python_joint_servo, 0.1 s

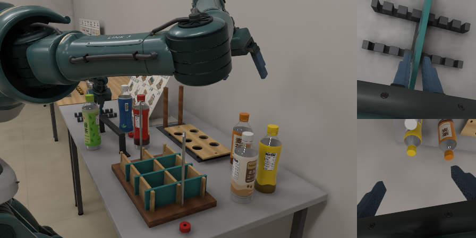R joints 108 73 -90 111 -109 84 -143, 503 -392 1117, 54 -19 -82, 5 98 -19, 110. L joints 82 37 -121 51 -106 59 99, 598 467 800, 17 47 -87, 94 -34 0, 19. Torso joints 404. Base. Camera -190 -791 1262, 70 63 -33, 67 -74 2
right.servo_j([1.882, 1.283, -1.576, 1.945, -1.894, 1.472, -2.497])
right.gripper.move(0.110)
left.servo_j([1.425, 0.638, -2.104, 0.886, -1.854, 1.026, 1.735])
left.gripper.move(0.019)
torso.move(0.404)
base.move(0.000, 0.000, 0.000)

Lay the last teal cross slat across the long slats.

left.servo_j([1.414, 0.632, -2.103, 0.873, -1.854, 1.018, 1.734])
